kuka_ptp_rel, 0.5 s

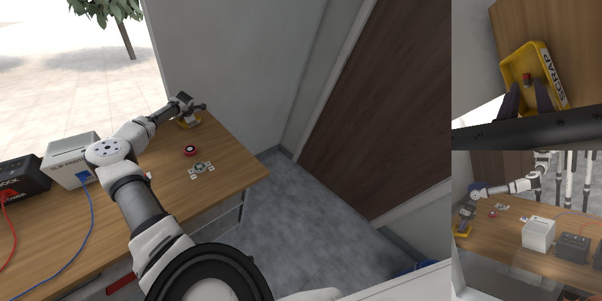R joints -37 97 97 72 -73 -55 -152, 1004 16 29, 63 1 -78, -74 -31 -60, 24. Torso joints 552. Base. Camera 250 -19 497, 69 -17 -70, -23 -97 0

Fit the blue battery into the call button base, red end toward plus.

PTP_REL {A1 -0.29, A2 1.19, A3 -1.68, A4 0.03, A5 -1.18, A6 -1.72, A7 1.08}
